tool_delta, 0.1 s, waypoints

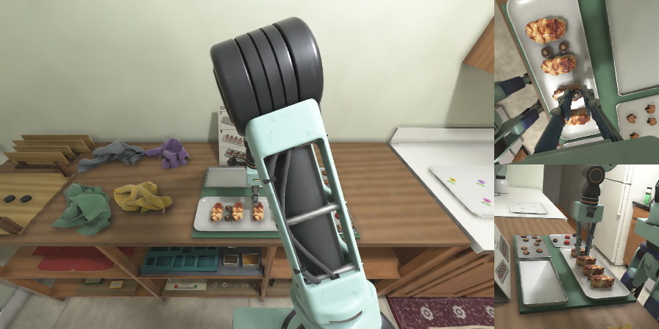R 29 597 455, 1 100 0, 0 0 100, 24. Base. Camera 1569, 0 68 73, 100 0 0

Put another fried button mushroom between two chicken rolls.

R516497507500501499499 B500500500
